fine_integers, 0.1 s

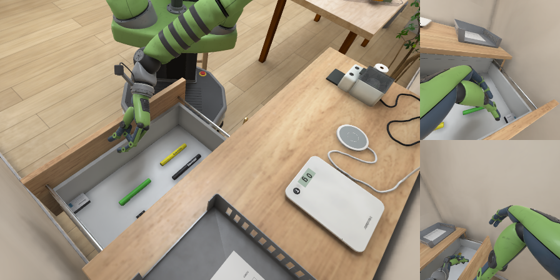R 453 -317 493, 57 47 -68, 78 -58 25, 118, tips 15 -28 141, 23 110 144, 6 110 144. L 705 -159 195, 43 -60 -68, -81 -58 0, 17, tips 16 -17 147, 15 -64 144, 6 -34 79. Camera 1145 8 845, -57 13 -81, 6 99 12
45258,-31669,49349,-23946,-13611,-11931,11810,1507,-2774,14082,2315,11015,14384,617,11042,14375,70510,-15909,19548,22934,-11799,10094,1735,1608,-1683,14660,1514,-6425,14381,606,-3411,7901

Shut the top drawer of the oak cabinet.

45267,-31695,49341,-23961,-13616,-11944,11810,1507,-2774,14083,2316,11015,14384,617,11042,14376,66457,-13967,23038,25446,-8267,11081,1620,1501,-1752,14658,1513,-6429,14383,632,-3335,8092
